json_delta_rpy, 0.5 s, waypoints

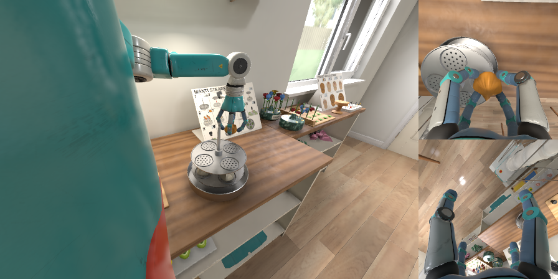R 413 -74 505, 0 0 -100, 0 100 0, 126, tips 0 -73 123, 72 0 123, 0 72 123, -72 0 123. L 431 449 181, 0 1 -100, 71 70 0, 43, tips 0 28 123, 30 0 123, 0 -29 123, -28 0 123. Base. Head 60 32. Camera 121 78 427, 42 74 -53, 87 -50 0

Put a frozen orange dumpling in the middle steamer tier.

{"right": {"position": {"x": -0.5, "y": 0.1, "z": 0.5}}, "left": {"position": {"x": -17.8, "y": -54.6, "z": -8.3}, "rotation": {"roll": -0.1, "pitch": -0.1, "yaw": -0.2}, "grip": 0.23, "thumb": {"thumb_x": 0.0, "thumb_y": -2.2, "thumb_z": -0.6}, "index": {"index_x": -2.8, "index_y": 0.0, "index_z": -0.7}, "middle": {"middle_x": 0.0, "middle_y": 3.1, "middle_z": -0.7}, "ring": {"ring_x": 2.2, "ring_y": 0.0, "ring_z": 0.0}}, "base": {"forward": 0.0, "left": 0.1, "turn_left": 0.0}, "head": {"pan": -0.1, "tilt": 0.0}}
